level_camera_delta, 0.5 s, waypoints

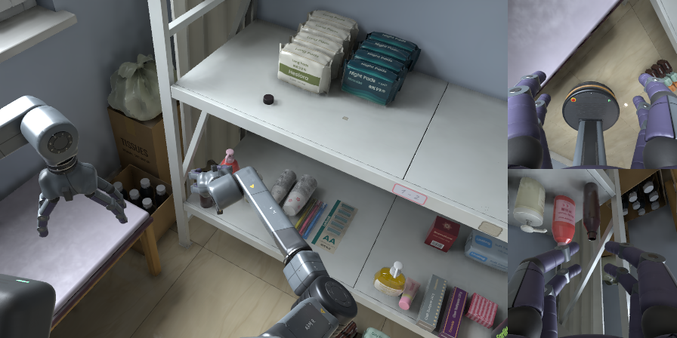R -91 1054 954, -22 61 76, -96 0 -27, 42, tips 22 -31 176, 22 30 176, -22 30 176, -22 -31 176. L -356 830 608, 0 100 0, 97 0 25, 151, tips 22 88 176, 22 -88 176, -22 -88 176, -22 88 176. Camera 1299, 4 73 69, 100 -5 0

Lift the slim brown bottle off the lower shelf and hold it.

R491540537501500500501i500500500m500500500r500501500 L500500500
